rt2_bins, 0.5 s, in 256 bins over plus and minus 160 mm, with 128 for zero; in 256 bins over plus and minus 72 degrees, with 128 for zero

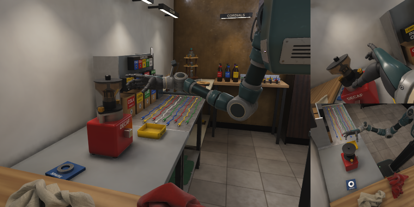R 605 -257 991, 48 84 -27, 87 -42 25, 96, tips 15 -10 124, 27 143 97, 4 102 125, -12 103 122, -39 124 85. Base. Camera 183 680 1167, 32 -92 -25, -94 -33 -1

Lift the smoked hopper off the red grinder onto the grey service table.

0 139 147 121 128 128 128 0 128 128 128 128 128 128 128 128 128 128 128 128 128 128 128 128 128 128
